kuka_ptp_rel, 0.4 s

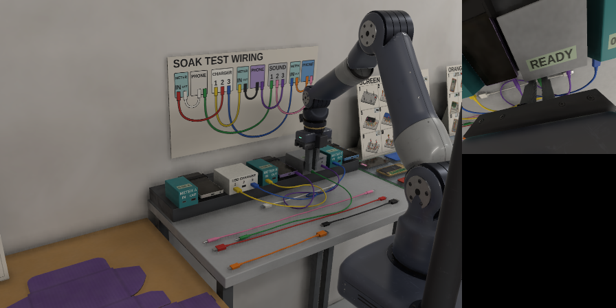R joints 12 44 79 0 57 -12, 545 -107 73, 0 0 -100, -1 -100 0, 13. Torso joints 524. Base. Camera -379 798 591, 78 -51 -35, -54 -84 1

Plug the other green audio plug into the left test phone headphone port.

PTP_REL {A1 -6.43, A2 -7.59, A3 6.41, A4 -0.06, A5 1.14, A6 -7.96}
GRIP(39.9)
